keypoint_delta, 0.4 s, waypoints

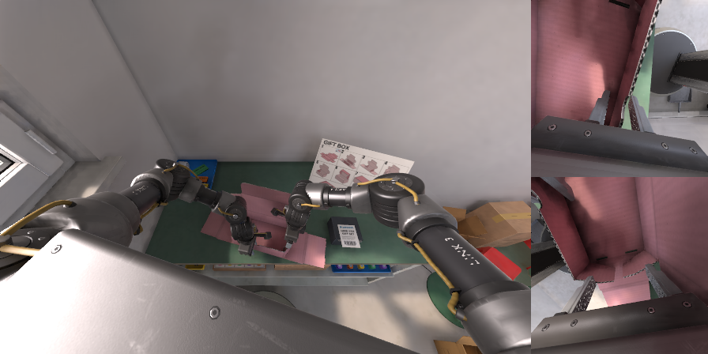R 109 752 287, 0 100 1, 28 0 96, 88. L -56 821 253, 13 99 -3, -24 0 -97, 34. Base. Camera 1626, 0 78 63, 100 0 0

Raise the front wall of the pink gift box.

R500508499499500495502501503 L500497501499499499500500499 B500500500
